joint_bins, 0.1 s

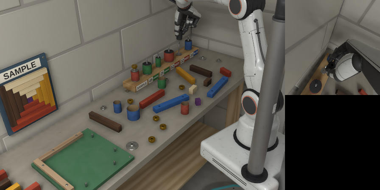R joints 8 17 87 -49 60 68, 729 -173 184, 25 10 -96, 32 -95 -2, 21, tips 22 45 176, 33 87 178, 9 88 178, -15 61 79, -31 60 72. Torso joints 410. Base. Camera -517 894 832, 71 -46 -54, -57 -82 -5

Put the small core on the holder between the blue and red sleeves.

130 130 127 129 126 129 12 128 128 128 128 128 128 128 128 128 128 128 128 128 128 128 128 128 128 128
